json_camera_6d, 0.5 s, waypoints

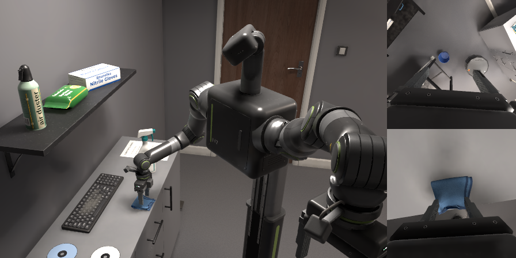R -243 339 1726, -2 89 45, 28 -43 86, 62. L 216 227 542, -1 89 45, -57 -38 73, 110. Camera 1920, 2 -89 -45
{"right": {"position": [-0.243, 0.339, 1.726], "rotation": [-0.960, -0.140, 0.242, 0.279, -0.425, 0.861], "gripper": 0.062}, "left": {"position": [0.216, 0.227, 0.542], "rotation": [-0.825, 0.243, -0.511, -0.566, -0.377, 0.734], "gripper": 0.110}}

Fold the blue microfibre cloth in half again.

{"right": {"position": [-0.233, 0.368, 1.735], "rotation": [-0.962, -0.144, 0.230, 0.270, -0.432, 0.860], "gripper": 0.062}, "left": {"position": [0.217, 0.228, 0.542], "rotation": [-0.825, 0.242, -0.512, -0.566, -0.376, 0.734], "gripper": 0.110}}
